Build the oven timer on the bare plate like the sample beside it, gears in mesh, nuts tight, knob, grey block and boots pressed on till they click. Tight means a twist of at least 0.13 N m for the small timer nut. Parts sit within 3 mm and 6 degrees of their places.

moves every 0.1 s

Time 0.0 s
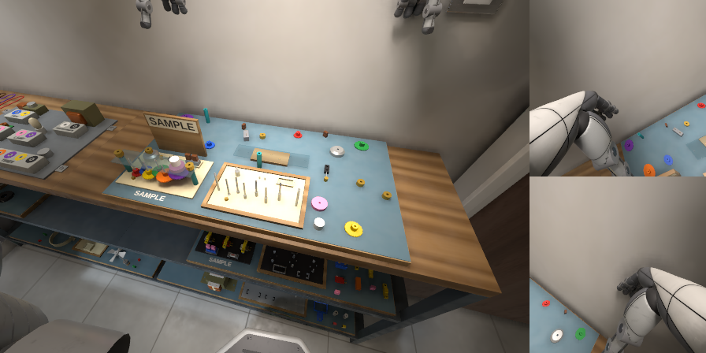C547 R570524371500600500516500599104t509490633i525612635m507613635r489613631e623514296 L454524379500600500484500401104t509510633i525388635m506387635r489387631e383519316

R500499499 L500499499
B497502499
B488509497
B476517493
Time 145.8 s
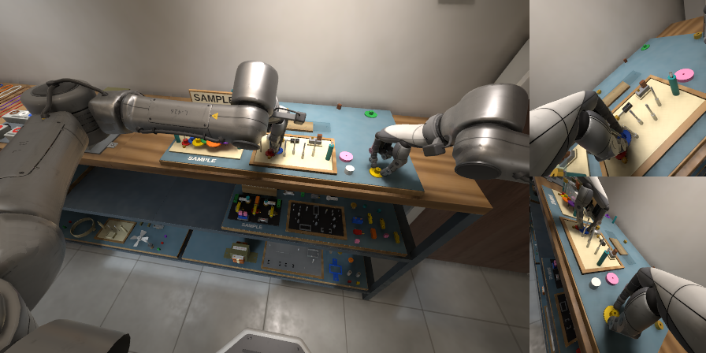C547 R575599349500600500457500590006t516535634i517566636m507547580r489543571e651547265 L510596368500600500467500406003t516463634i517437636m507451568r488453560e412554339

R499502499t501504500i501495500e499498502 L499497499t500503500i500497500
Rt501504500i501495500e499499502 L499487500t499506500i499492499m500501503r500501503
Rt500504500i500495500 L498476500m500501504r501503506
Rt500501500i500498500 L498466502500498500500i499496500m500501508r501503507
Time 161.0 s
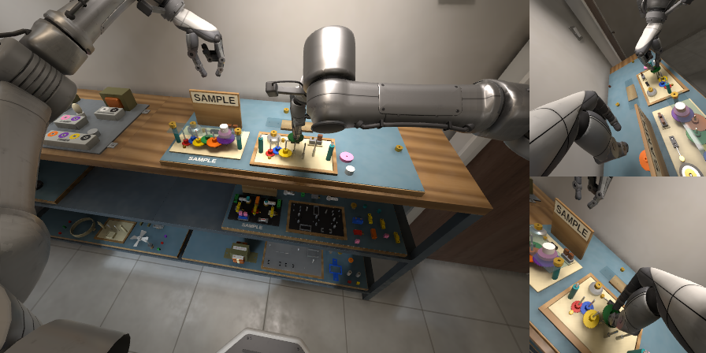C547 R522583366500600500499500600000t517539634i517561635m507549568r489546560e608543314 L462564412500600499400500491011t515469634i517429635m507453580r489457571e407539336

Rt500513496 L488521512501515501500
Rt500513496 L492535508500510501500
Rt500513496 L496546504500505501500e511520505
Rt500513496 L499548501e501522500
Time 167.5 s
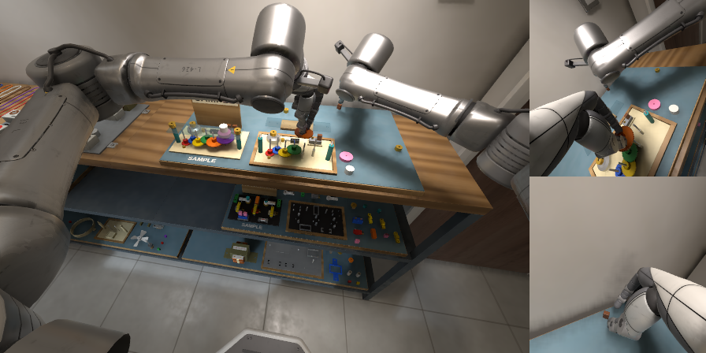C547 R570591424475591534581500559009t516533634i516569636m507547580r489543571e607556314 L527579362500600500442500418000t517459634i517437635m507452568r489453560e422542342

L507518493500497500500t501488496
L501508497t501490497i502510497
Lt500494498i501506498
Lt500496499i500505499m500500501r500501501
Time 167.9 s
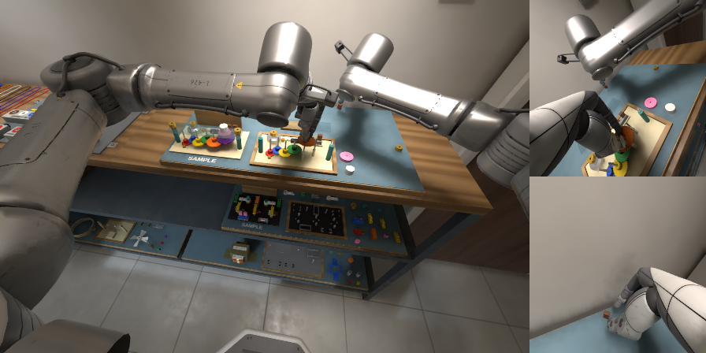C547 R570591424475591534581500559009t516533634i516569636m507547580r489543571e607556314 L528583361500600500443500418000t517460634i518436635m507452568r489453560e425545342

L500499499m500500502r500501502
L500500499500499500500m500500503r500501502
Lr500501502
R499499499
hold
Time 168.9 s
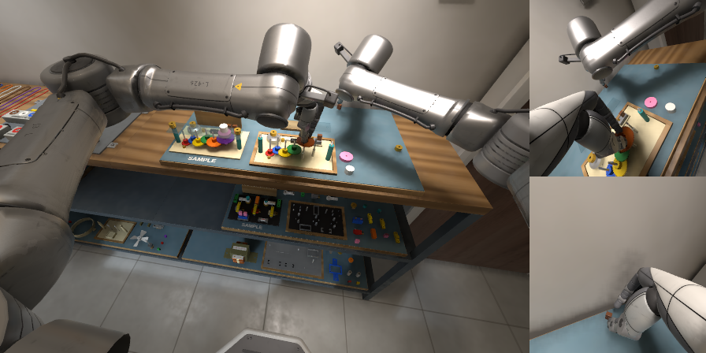C547 R570592427474591533578500563009t516533634i516569636m507547580r489543571e606557315 L528583362500600500444500417000t517460634i517437636m507452571r489455563e425546342

R498513507500495500500t500501500i500498500 L499502500
R499513503t501504500i501494500 L500502499
R500512500 L500502498
R500507499t501504500i501494500
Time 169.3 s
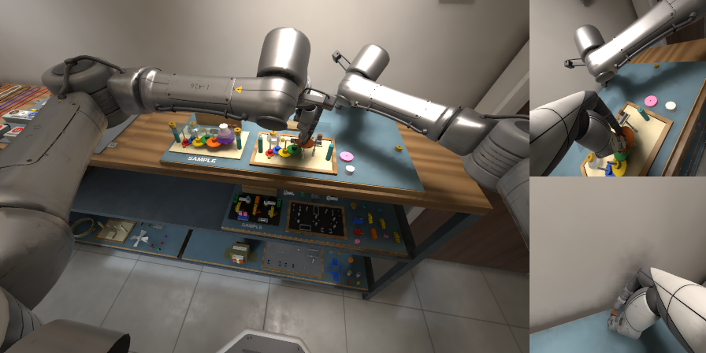C547 R569598429472591531575500566005t516535634i517565636m507547580r489543571e604560315 L528584362500600500444500417000t517460634i517437636m507452571r489455563e424547342

Rt500504500i500494500
Ri500494500
Rt501504500i501494499
Rt500503499
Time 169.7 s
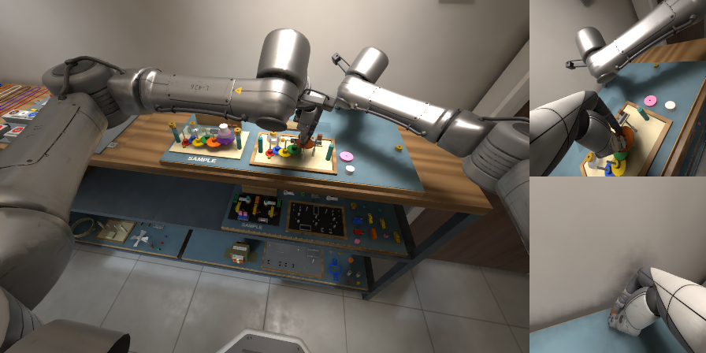C547 R570599429472591532575500566000t516538635i517559636m507547580r489543571e604561315 L528585362500600500444500417000t517460634i517436636m507452571r489455563e424547342

Rt501508497i502492496m500500498r500500498
Rt501513495i502488495m500500496r500500497
R499498497t501513496i502488495r500500497
R498494490500496500500t501512496m500500497r500500497
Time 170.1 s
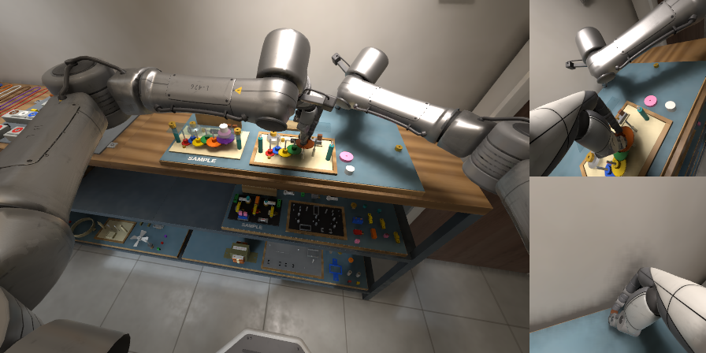C547 R569599429472591532575500566000t517539634i518559635m507547577r489543568e604561315 L528585362500600500444500417000t517460634i517436636m507452571r489455563e424547342

R497489480500492500500t501512496m500500497r500500497
R496490467500488500500t501512496m500500497r500500497e531497481
R493494457500484501500t501511496m500500497r500501497e537498476
R492497452500481501500t501511496m500500497r500501497e537499474 L500499499
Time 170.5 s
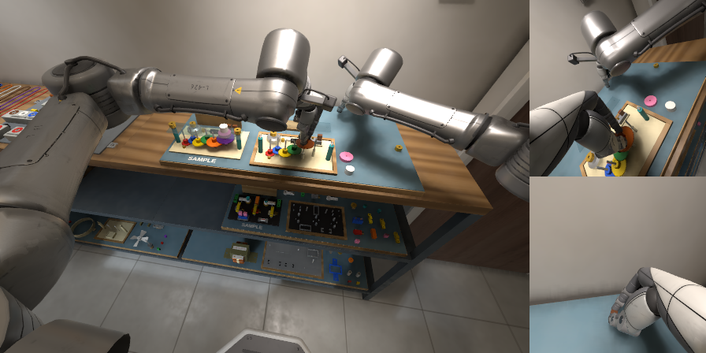C547 R567596416468591527563499577000t517539634i519559635m507547573r489544564e617560307 L528585361500600500444500417000t517460634i517436636m507452571r489455563e424547342

R491498451499480500500e535500471
R491500451499480500500t501512497m500500497r500501497e532499471
R491500451499480501500e529496472
R491500451499480501500t501512496m500501497r500501498e526494473
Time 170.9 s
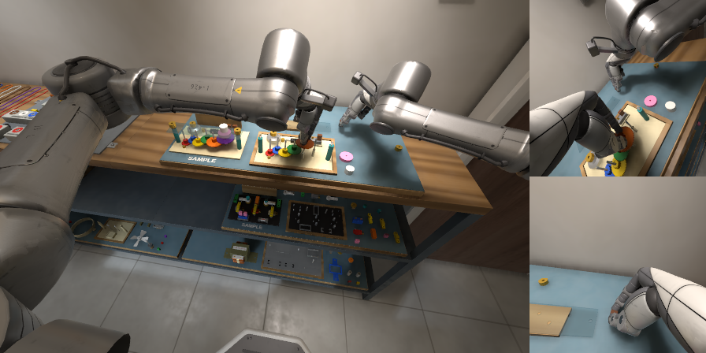C547 R563596396462591517539499592000t517539634i519559635m507547570r489545561e631559295 L528585362500600500444500417000t517460634i517436636m507452571r489455563e424547342

R491501453499481500500
R492505462499484500500
R494507472499488501500
R496505485
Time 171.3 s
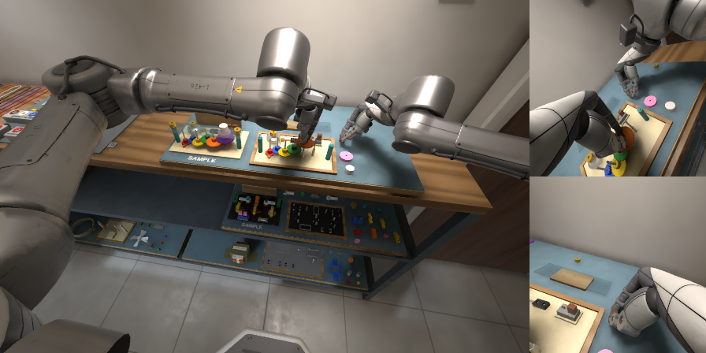C547 R560598380459591508518499598000t517539634i519559635m507548568r489546560e639558286 L528584362500600500444500417000t517460634i517436636m507452571r489455563e424547343

R499501494
hold
hold
hold
hold
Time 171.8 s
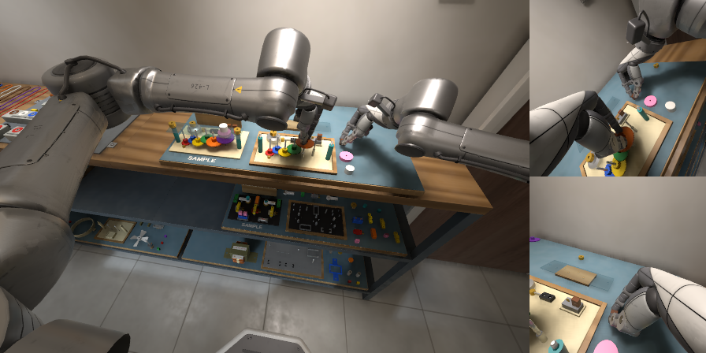C547 R560598378458590507516500599000t517539634i519559635m507548568r489546560e640558285 L528584362500600500444500417000t517460634i517436636m507452571r489455563e424547343

L498499499
L498499500
hold
hold
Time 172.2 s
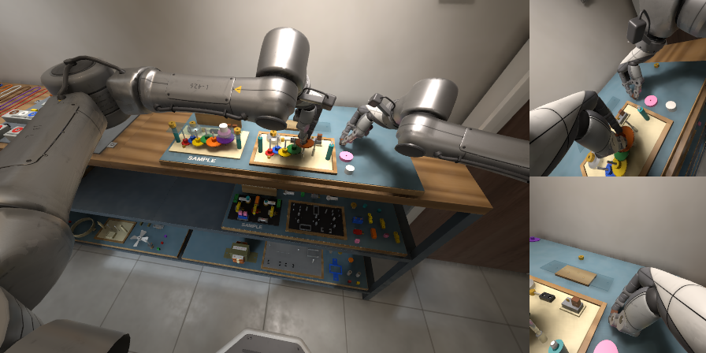C547 R560598378458590507516500599000t517539634i519559635m507548568r489546560e640558285 L527584362500600500444500417000t517460634i517437636m507452571r489455563e424547343

hold
R499500499t501506498i500494498 L499508499
R499501500t500501500i500499500 L499516499t500496499i501504498
Rt500499500i500501500 L499519499t500499500i500501500
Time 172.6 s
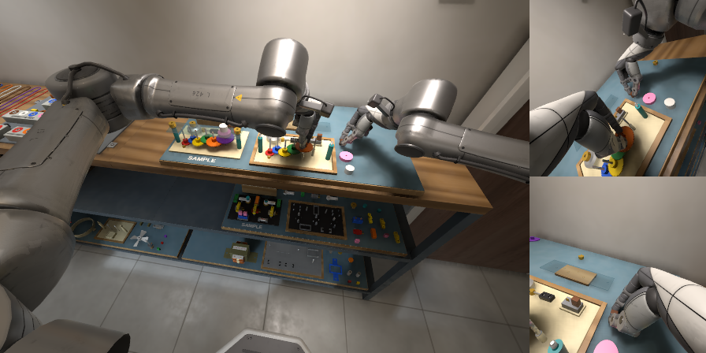C547 R560599379458590507516500599000t517538634i518560636m507548568r489546560e640558285 L527589362500600500444499417000t517461634i517437635m507452571r489455563e424549343

L499516499t500501500i500499500e500509500
Rt500499500i500501500 L499509499
R499497498i500501500 Lt500501500i500499500
R499488498500500498500t499495500i499505500m500500501r500500501 Li500498500
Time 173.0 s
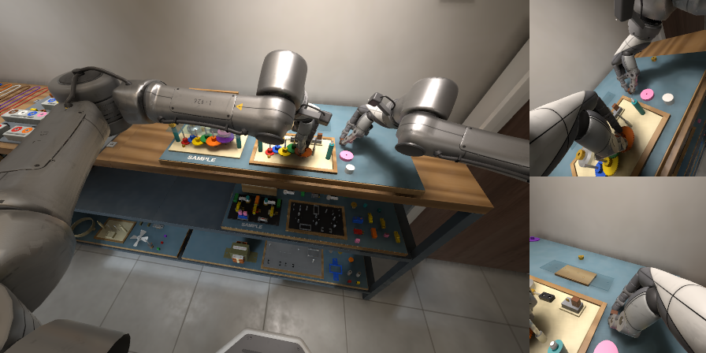C547 R560598378458590507516500599001t516537634i518561636m507548568r489546560e640558285 L528592362500600500444500417002t516462635i517436636m507452571r489455563e424551342

R500479498500500497500t499494500i499508500m500499505r500498505 L499497499t499503500i499496500
R500476498499499493500r500499506 L498485499t499506500i499494500m500500502r500501502
R500478497498499489500t500499500i499504500m500499508r500499506 L497471500t499506500m500502504r500501505
R500484496498500486500r500499506e490477514 L492460507500496500500i500498500m500500503r500501506e500488500
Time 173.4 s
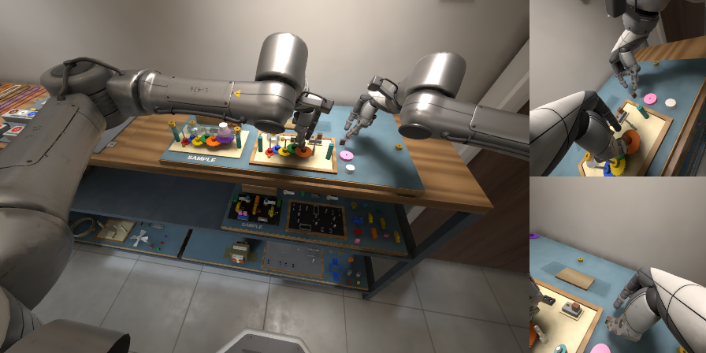C547 R561589378469595505516500599009t516532634i517569636m507547576r489544567e638551287 L527584362500600500444500417010t515468635i516430636m507453574r489456566e423547342

R501490496498500484500m500500505 L484457515500491500500m500500502r500501505e494471497
R501495497497500483500r500500503 L475467524500486500500m500500502
R501499496497500484500m500500502 L467479531500483500500m500500502r500500502
R500501497498500486500 L464488535500481500500m500500502
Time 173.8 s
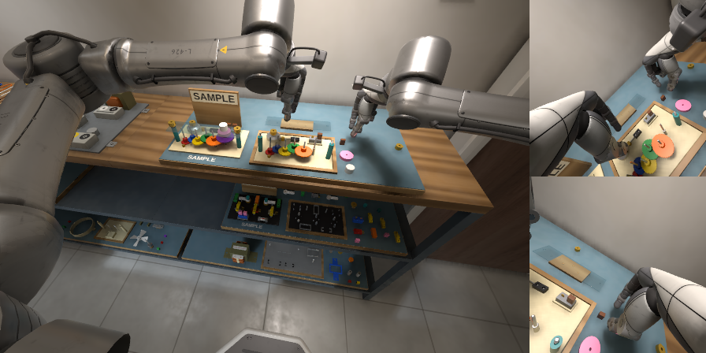C547 R563588376492600502516500599009t516533634i517569636m507547579r489544571e634544293 L516572374500600499463499407011t515469635i517430636m507453576r489457571e419538341

R500505497498500488500 L464494535500480500500m500500502
R500504498 L465496534501480500500m499500502
L465496534501481501500m499500502
L465495534501481501500m500500502
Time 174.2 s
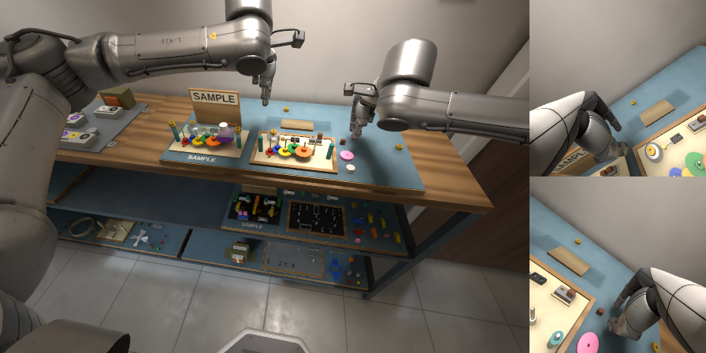C547 R563589376500600500516500599009t516533634i517569636m507547580r489544571e631543295 L501570389500600499491499400011t515469635i517430636m506453578r489456571e414537339

L465495534501480501500m500500502e497497499
L465495534501480500500e498494499
L465495534501481500500
R500500499 L465496534500481500500
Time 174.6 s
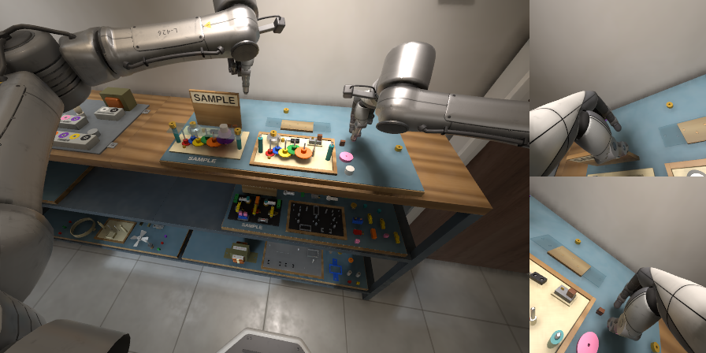C547 R563591376500600500516500599009t516533634i517569636m507547580r489544571e631543295 L486569404501600499520499402011t515469635i517430636m507453580r489456571e412536338

L465496534500480501500
L466495535501480501500
L466495534501481501500
L465495534501481501500
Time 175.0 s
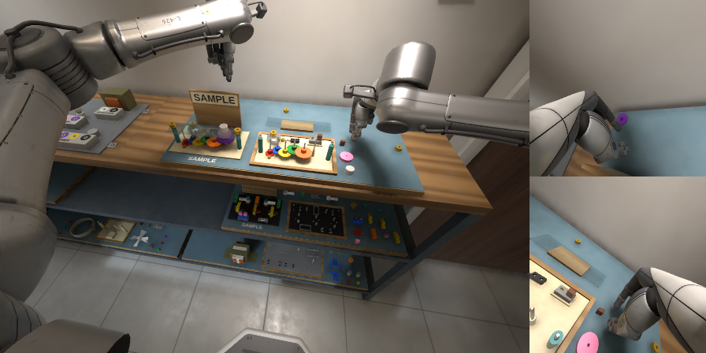C547 R564591376500600500516500599009t516533634i517569636m507547580r489544571e631543295 L471567419501600499547499412011t515469635i517430636m507453580r489456571e415535339

L465496534501481501500
L466497535501481501500e524497506
L467500534501481501500
L469512531502482501500
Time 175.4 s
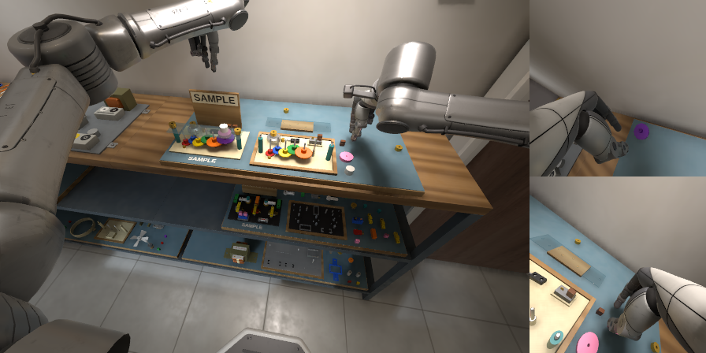C547 R564590376500600500516500599009t516533634i517569636m507547580r489544571e631543295 L457567434501600498569498428011t515469635i517430636m507453580r489456571e423534341

L473527526502484501500
L483542516501490501500
L494548506
L499544500
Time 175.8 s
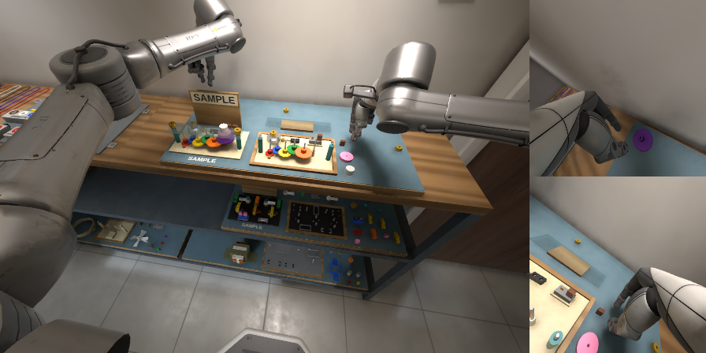C547 R564591375499600500516500599009t516533634i517569636m507547580r489544571e631543295 L451585440500600499578499437011t515469635i517430636m507453580r489456571e430542343

L500532498e499518501
L500517498e501509501
L500505498e504504501
Le505502501
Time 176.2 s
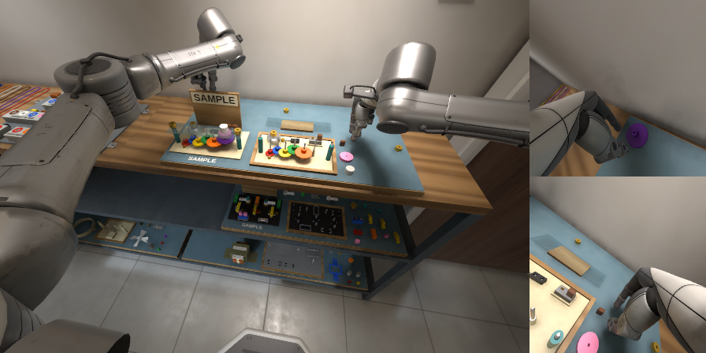C547 R564591375499600500516500599009t516533634i517569636m507547580r489544571e632543295 L451591440500600500577500437011t515469635i517430636m507453580r489456571e428547343

hold
hold
hold
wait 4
R494503501500499499500 L501499498
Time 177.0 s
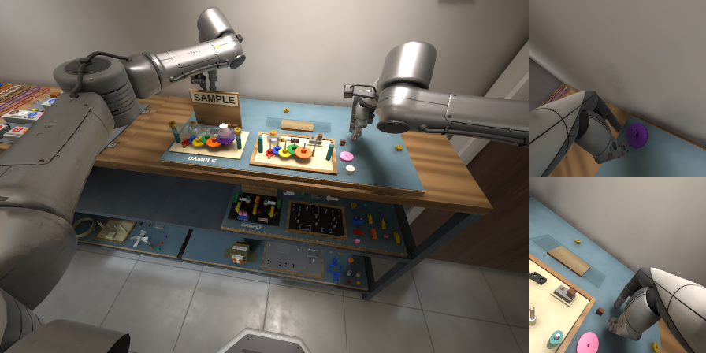C547 R563590376500600500516500599009t516533634i517569636m507547580r489544571e631543295 L451591440500600500577500437011t515469635i517430636m507453580r489456571e428546343

R489508504500498499500
R489512504500498500500
R492514503i500497500 L499499499
R496514501500499500500t500504501i500494500
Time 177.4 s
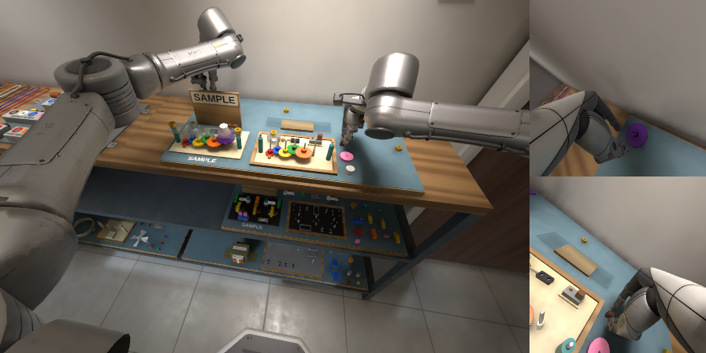C547 R560596377500600500514500599008t516533634i517567636m507547580r489544571e629546298 L451591440500600500577500437011t515469635i517430636m507453580r489456571e428546343

R499512499i500494500
R500507498t501505500i501494500
Rt501506500i501494500
Rt501506500i501494500
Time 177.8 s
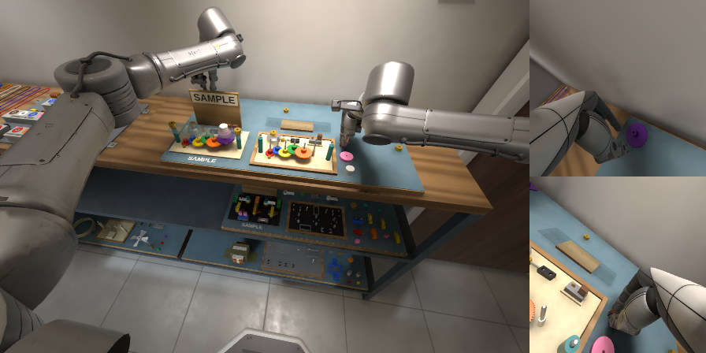C547 R559599377500600500513500599000t516538635i518561636m507547580r489544571e629549298 L451591440500600500577500437011t515469635i517430636m507453580r489456571e428546343

Rt500503500i500495500
Rt501505498i501493497
Rt501510496i502489495m500500497r500500497
Rt501516494i502488494
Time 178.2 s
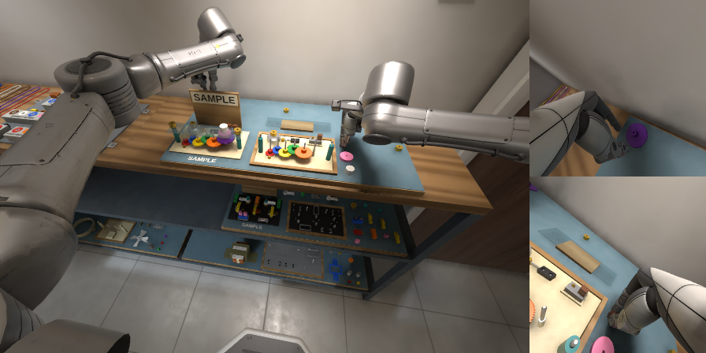C547 R559599377500600500513500599000t516538635i518558636m507547578r489544569e629549298 L451591440500600500577500437011t515469635i517430636m507453580r489456571e428546343

R499498499t502516495i502489495m500500496r500500497
R498491499t501514495m500500497r500500497
R496481499t501513496i502487495m500500497r500500497e497488503
R488473499t501512496m500500497r500500497e491485508
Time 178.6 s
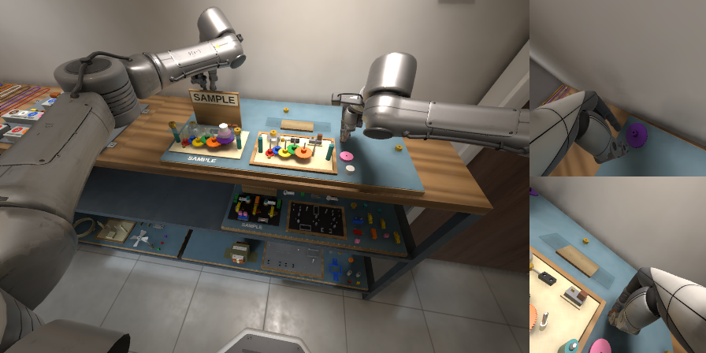C547 R558594377500600500513500599000t517540634i517559636m507547574r489544565e628546299 L451591440500600500577500437011t515469635i517430636m507453580r489456571e428546343

R478469499500501500500t501512496m500500497r500501497e484485514
R467471499500502500500t501512496m500500497r500501497e476485520
R461477500t501512496m500500497r500501497e472487522
R461492500500501500500t501512496m500500497r500501498
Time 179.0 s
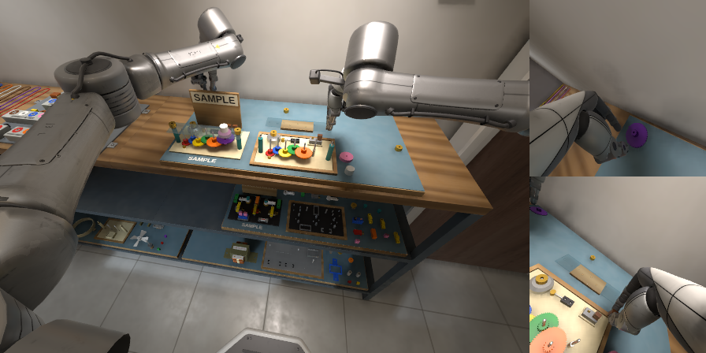C547 R544583378500600500515500599000t517540634i517559636m507547570r489545562e620539306 L451591440500600500577500437011t515469635i517430636m507453580r489456571e429546343

R465506500500501500500t501512496m500501498r500501498
R478515499t501512496m500501498r500501499
R491517499t501512496r500501499
R499511499t501512496m500501499
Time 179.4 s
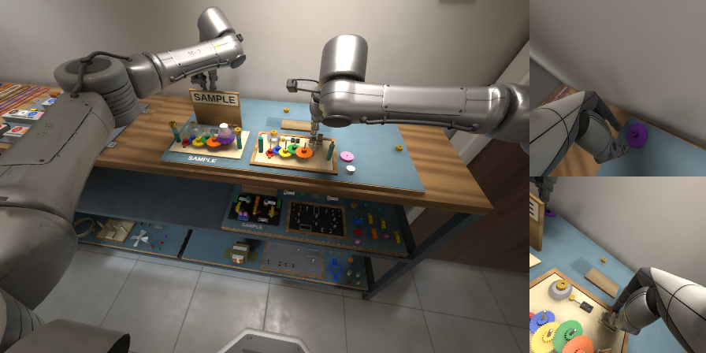C547 R536590378500600499516500599000t517540634i517559636m507548568r489546560e613542311 L451591440500600500577500437011t515469635i517430636m507453580r489456571e429546343

R501504498t500512496
Rt500512496
Rt500513496
R500500499t500513496
R501501500500501500500t500512496
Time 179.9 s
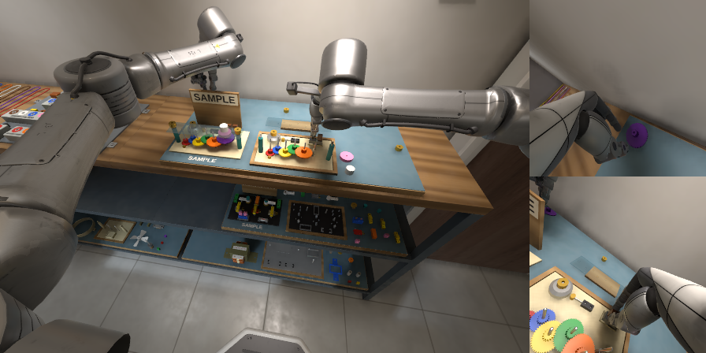C547 R536590378500600500516500599000t517540634i517559636m507549568r489546560e613543311 L451591440500600500577500437011t515469635i517430636m507453580r489456571e429546343

R502501501500502500500t500513496
R502502501t500513496
R501502500t500513496
R500502499t500513496
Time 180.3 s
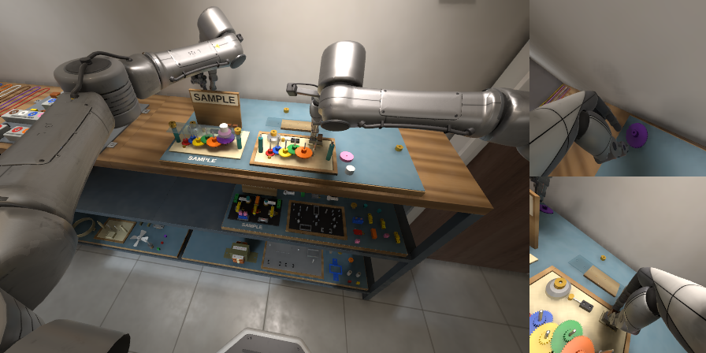C547 R537591378500600500517500598000t517540634i517559636m507549568r489546560e612544311 L451591440500600500577500437011t515469635i517430636m507453580r489456571e429546343

R500502499t500513496
Rt500513496 L500499498
Rt500513496
Rt500513496
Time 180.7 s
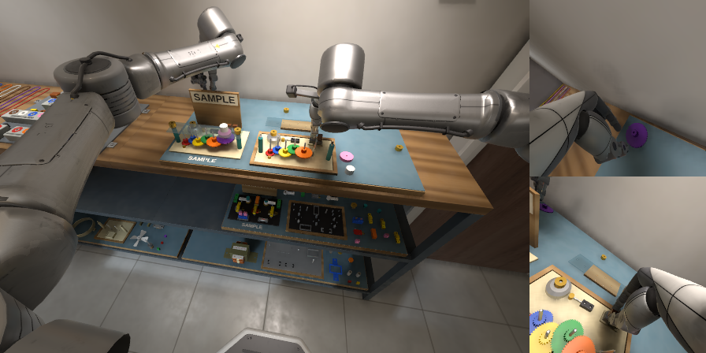C547 R537592378500600500517500598000t517540634i517559636m507549568r489546560e612545311 L451591440500600500577500437011t515469635i517430636m507453580r489456571e428546343

Rt500513495
Rt500510497i502490497
R500501499t500503499i501497499
R500503499t500499500i500500499
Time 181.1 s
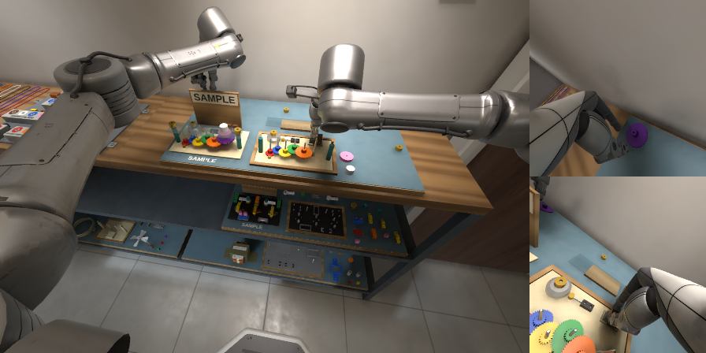C547 R537593378500600500517500598000t517539634i518560636m507549568r489546560e612545311 L451591440500600500577500437011t515469635i517430636m507453580r489456571e428546343

Ri499500500
Rt500499500i500501500
Ri500501500
R500498498t500497500i500503499
